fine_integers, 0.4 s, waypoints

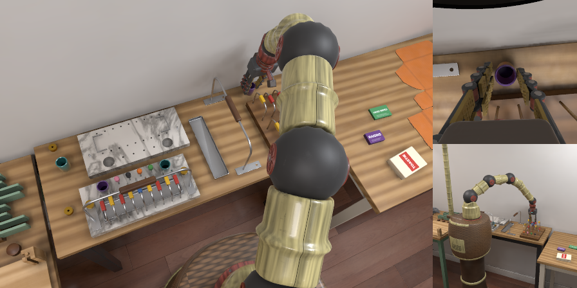R 740 -309 23, 17 1 -99, 6 -100 0, 41. Base. Camera 85 142 1005, 40 -22 -89, -30 -95 10
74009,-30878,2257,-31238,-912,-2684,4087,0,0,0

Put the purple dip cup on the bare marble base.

74076,-30906,2641,-31242,-914,-2763,3029,17,-5,0
